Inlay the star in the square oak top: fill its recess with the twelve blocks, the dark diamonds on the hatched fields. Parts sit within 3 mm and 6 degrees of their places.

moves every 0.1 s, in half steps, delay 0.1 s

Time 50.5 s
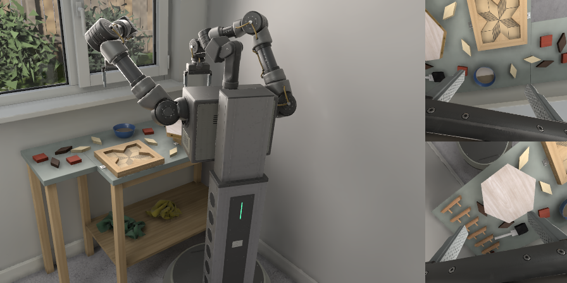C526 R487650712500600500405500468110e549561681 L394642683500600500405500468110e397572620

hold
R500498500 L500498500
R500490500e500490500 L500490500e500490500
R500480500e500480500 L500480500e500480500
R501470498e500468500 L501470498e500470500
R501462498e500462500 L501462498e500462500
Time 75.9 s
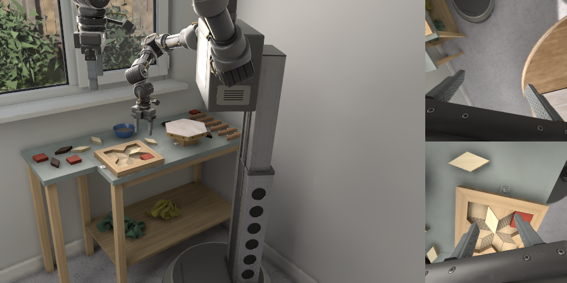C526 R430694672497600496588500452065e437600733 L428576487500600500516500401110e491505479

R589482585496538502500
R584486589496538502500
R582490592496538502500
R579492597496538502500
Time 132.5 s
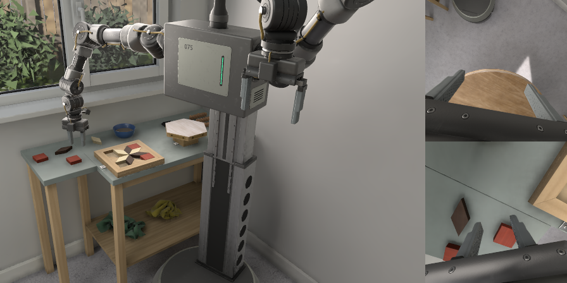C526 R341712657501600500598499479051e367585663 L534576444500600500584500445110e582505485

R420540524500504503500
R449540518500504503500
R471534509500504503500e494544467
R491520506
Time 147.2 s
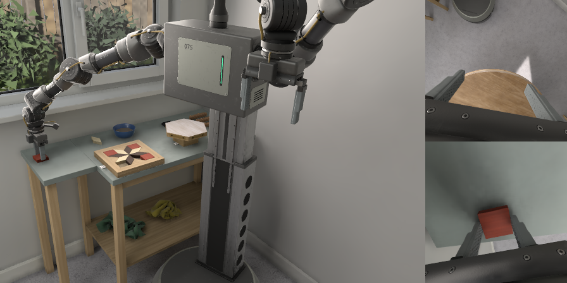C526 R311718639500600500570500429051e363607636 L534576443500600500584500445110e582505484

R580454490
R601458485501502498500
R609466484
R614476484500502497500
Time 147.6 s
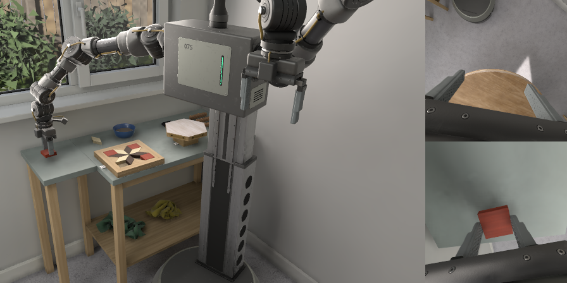C526 R326710637499600501570501428051e363590653 L534576444500600500584500445110e582505484

R616484484498502499500
R616488484498504499500
R616490484
R615492486
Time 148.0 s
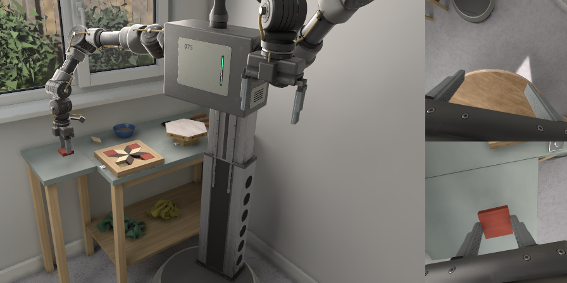C526 R348707634499600501568501427051e366584662 L534576443500600500584500445110e582505484

R616494484500502497500
R616496484
R615500483498504499500
R614502484
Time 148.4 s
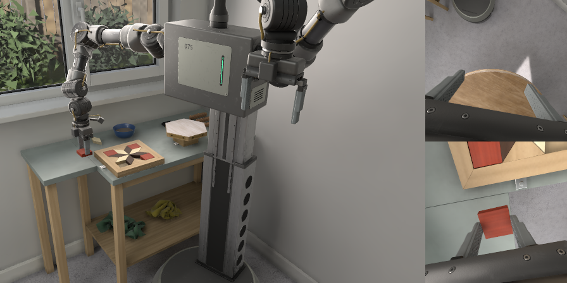C526 R370706632500600500567500426051e367583664 L534576443500600500584500445110e582505484

R615504486500502500500
R615506486501502498500
R614508484
R602512486498502499500
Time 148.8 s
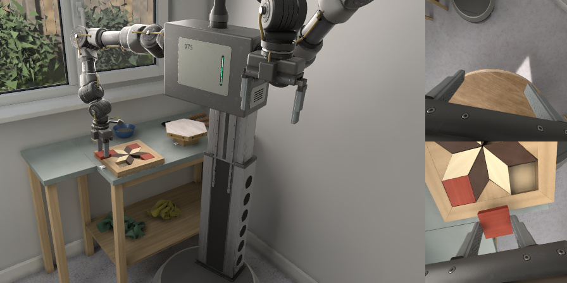C526 R392707629500600500566500425051e367589661 L534576444500600500584500445110e582505484

R590516487498502499500e496552468
R565520492500504500500e495546469
R539520493e497536476
R517512500
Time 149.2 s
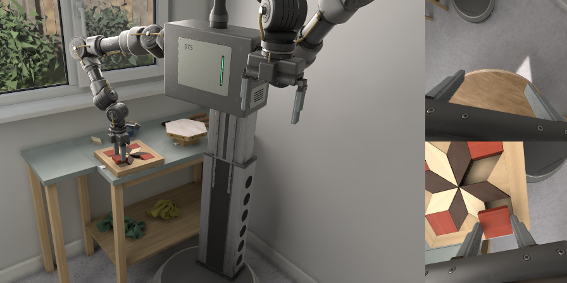C526 R407710627500600500564500423051e366598656 L534576443500600500584500445110e582505485

R506506499
hold
R500500500
hold
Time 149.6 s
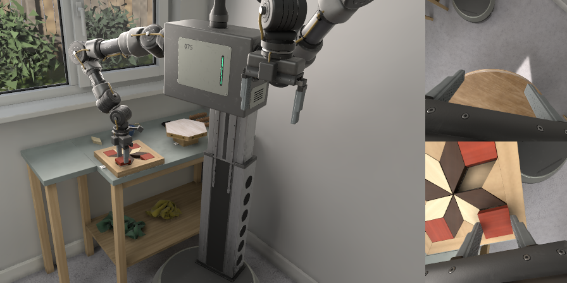C526 R409711627500600500564500423051e366599656 L534576443500600500584500445110e582505484

R500500500
R500506500500502500500
R500508500500504500500
R500510500
R500510500
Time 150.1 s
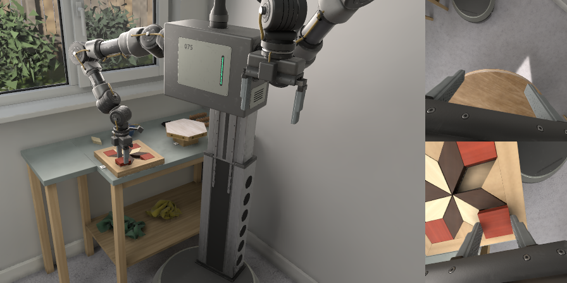C526 R409712627500600500563500422051e366599655 L534576443500600500584500445110e582505484

R500510500
R500510500
R500510500500498500500
R500510500
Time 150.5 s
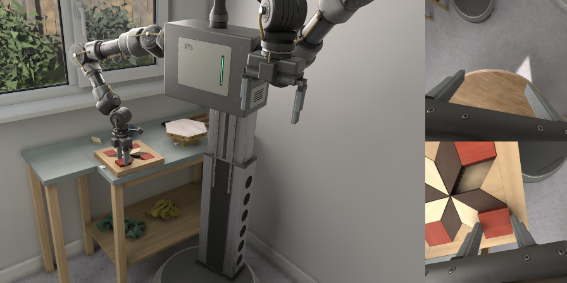C526 R409715627500600500563500422051e367601655 L534576443500600500584500445110e582505484

R500508500500498500500
R500506500500498500510
R500502500500498500503
hold
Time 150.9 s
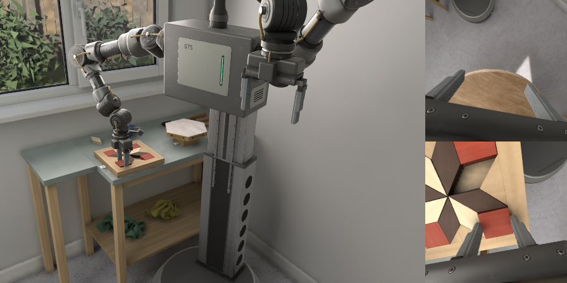C526 R409716627500600500564500423061e367602654 L534576443500600500584500445110e582505484

hold
hold
hold
hold
R492486511500510500497
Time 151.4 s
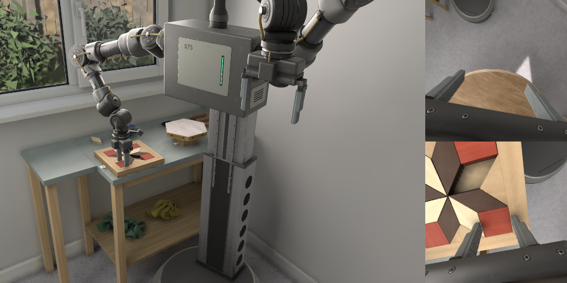C526 R409716627500600500564500423051e367602654 L534576443500600500584500445110e582505484

R482472526500522500500
R463466552500532500500
R448470574500534500500
R435476589500536500500
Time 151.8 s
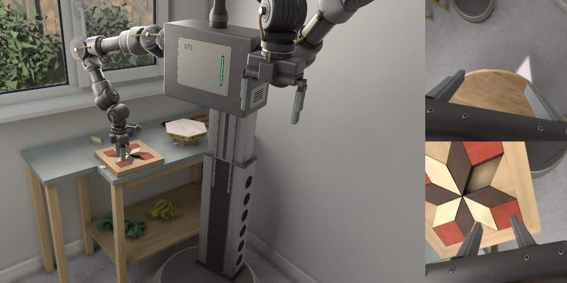C526 R401710638500600500547500412051e368591662 L534576443500600500584500445110e582505484

R429482597500536500500
R428490599500536500500
R427494600500536500500
R427500600500536500500
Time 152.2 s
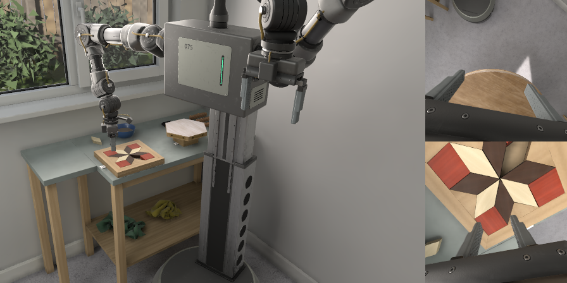C526 R389708654500600500527500404051e370579670 L534576444500600500584500445110e582505484

R427502600500536500500
R428508599499536502500
R428512599499536502500
R431520595500536500500
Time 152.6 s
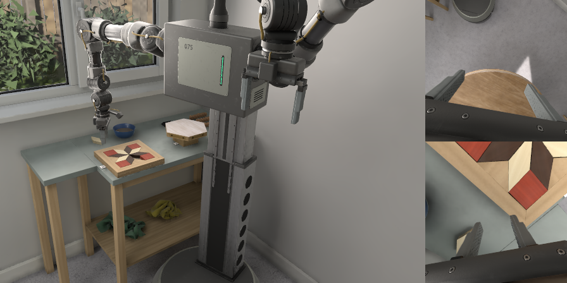C526 R373710675500600499500499400051e371577671 L534576444500600500584500445110e582505484

R431526595502536501500
R439534584502536501500
R450540568502534501500
R467540543500532500500
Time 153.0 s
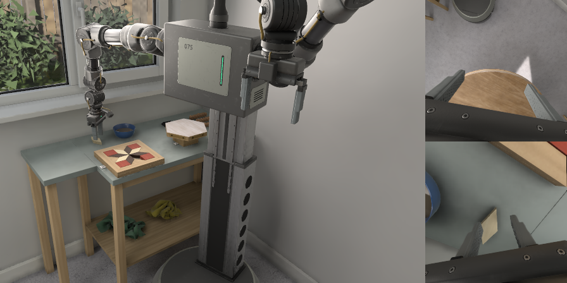C526 R361717691500600500476500403051e371586669 L534576444500600500584500445110e582505484

R483534525500526500500
R494520508502516501500
R499508502
hold
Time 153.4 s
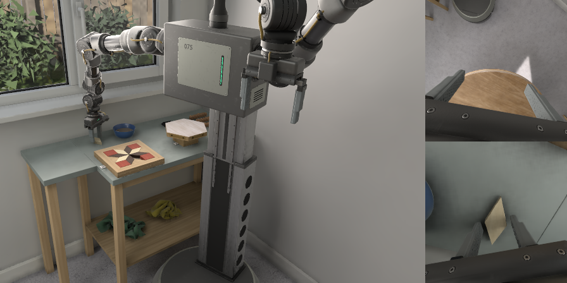C526 R360720692500600500467500406051e371593667 L534576443500600500584500445110e582505484

hold
hold
R500500500500500500460
R500500500500500500460
R502500501500500500460
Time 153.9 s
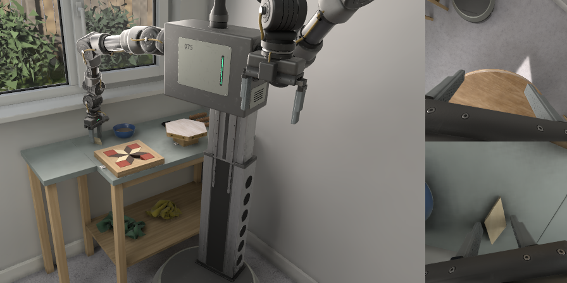C526 R360720692500600500467500406049e371593667 L534576444500600500584500445110e582505484

R502500501500500500460
R500498500500500500490
R500498500500500500490
R500488500500500500490
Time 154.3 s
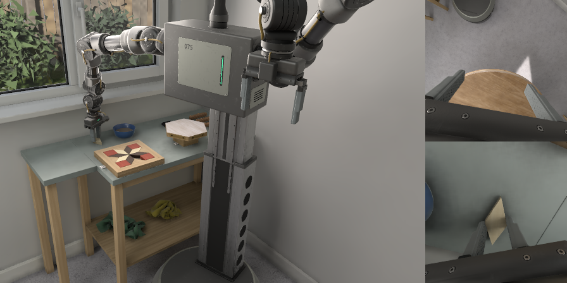C526 R360720692500600500467500406036e371593667 L534576443500600500584500445110e582505484

R503470500
R518452485500498500500
R544444465500496500500
R569450443500492500500
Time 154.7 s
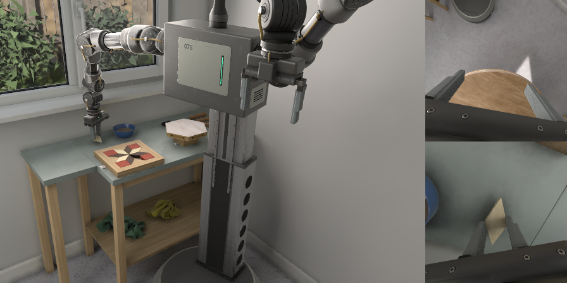C526 R362714691500600501468501405036e371583670 L534576444500600500584500445110e582505484

R584462432498490499500
R591474427498490499500
R594484425498490499500
R594490425500490500500
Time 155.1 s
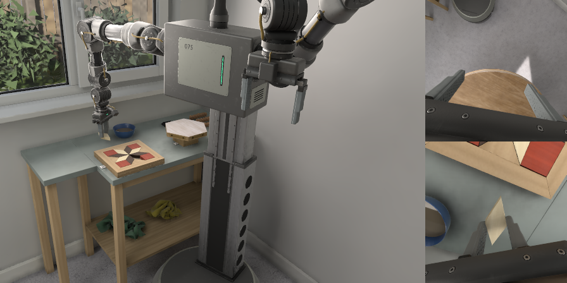C526 R378707678500600500474500404036e372575672 L534576443500600500584500445110e582505484

R594494425500492500500
R596496423498492499500
R596498423498490499500
R596502423500490500500
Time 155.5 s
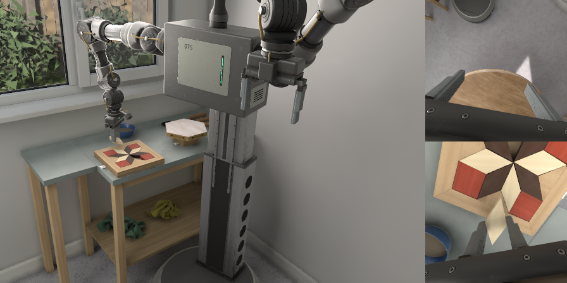C526 R396706664500600500479500402036e371579671 L534576443500600500584500445110e582505484

R594508425500490500500
R589512428500490500500
R581516437498490499500
R563520452498492499500
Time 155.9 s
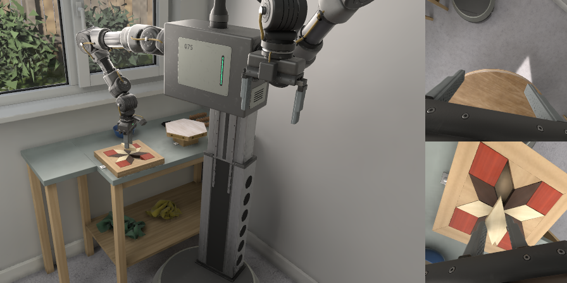C526 R416708649500600500487500401036e371593667 L534576443500600500584500445110e582505484

R541524465500492500500
R523518482500494500500
R509510491
hold
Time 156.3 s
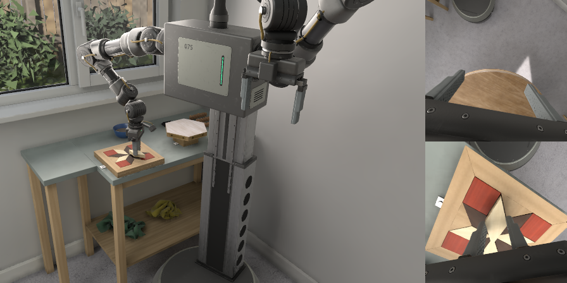C526 R422711644500600500491500400036e372601665 L534576443500600500584500445110e582505484

hold
hold
R499502502
R497506500
R497508500
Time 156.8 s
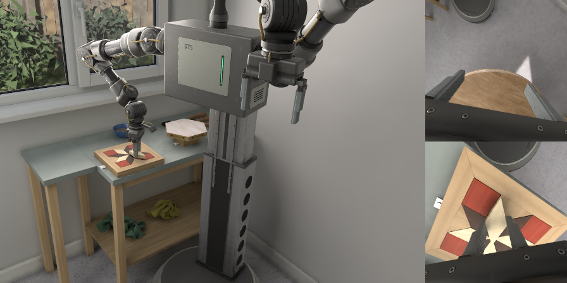C526 R422712644500600500491500400036e372601664 L534576443500600500584500445110e582505484

R498510499
R500510500
R500510500
R502510501
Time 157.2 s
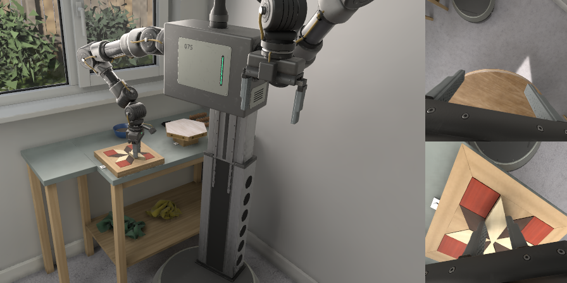C526 R422714644500600500491500400036e372603664 L534576443500600500584500445110e582505484

R500510500
R500510500
R500508500
R502506501500500500510
